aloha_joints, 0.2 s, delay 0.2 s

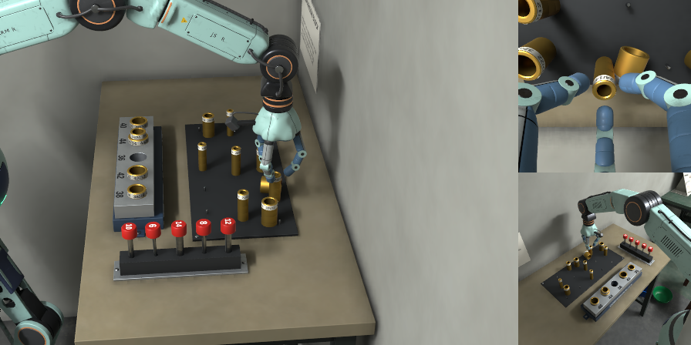R joints -14 57 53 -2 64 -67, 636 168 75, 0 0 -100, 14 99 0, 33, tips 0 -25 146, 21 12 146, -21 12 147. Torso joints 292. Base. Camera 1002 -1280 1028, -22 81 -54, 96 27 1
[-0.252, 0.993, 0.921, -0.030, 1.116, -1.171, 0.23, 0.000, -0.025, 0.146, 0.021, 0.012, 0.146, -0.021, 0.012, 0.147, 0.292, 0.000, 0.000, 0.000]

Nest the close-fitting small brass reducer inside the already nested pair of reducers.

[-0.252, 1.006, 0.924, -0.031, 1.098, -1.171, 0.15, 0.000, -0.018, 0.146, 0.015, 0.009, 0.146, -0.015, 0.008, 0.147, 0.292, 0.000, 0.000, 0.000]
